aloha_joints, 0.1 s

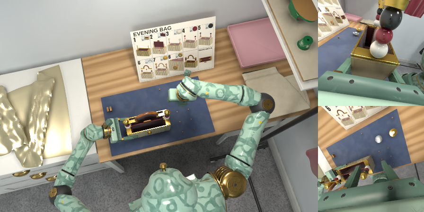R joints 121 52 -91 114 -115 108 47, 488 -215 242, 18 9 -98, -33 -93 -14, 60. L joints 66 35 -70 88 -67 61 -96, 492 5 74, -17 -93 -33, -98 18 0, 80. Torso joints 248. Base. Camera 148 23 1386, 29 -13 -95, -40 -92 0
[1.146, 0.609, -1.227, 1.533, -1.163, 1.071, -1.681, 0.73, 2.109, 0.916, -1.583, 1.985, -2.003, 1.889, 0.828, 0.55, 0.248, 0.000, 0.000, 0.000]

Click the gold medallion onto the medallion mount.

[1.148, 0.608, -1.229, 1.534, -1.165, 1.073, -1.680, 0.64, 2.092, 1.012, -1.572, 2.002, -1.999, 1.799, 0.645, 0.55, 0.248, 0.000, 0.000, 0.000]
